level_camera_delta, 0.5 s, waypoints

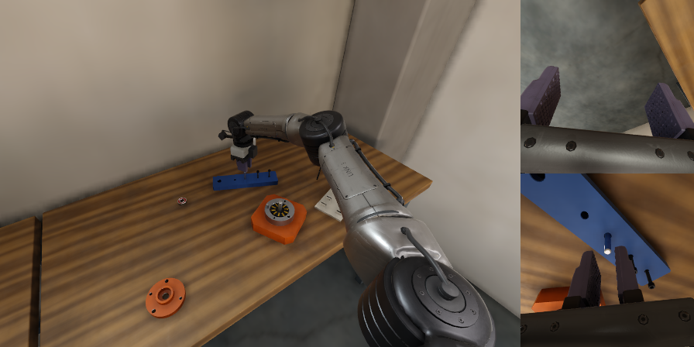R -59 570 719, 0 100 0, 44 0 90, 20. L -366 357 -72, 0 100 0, 26 0 97, 94. Base. Head -75 40. Camera 1516, 0 65 76, 100 0 0

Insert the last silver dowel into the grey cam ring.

R500529501500500500500 L500500500 B500500500
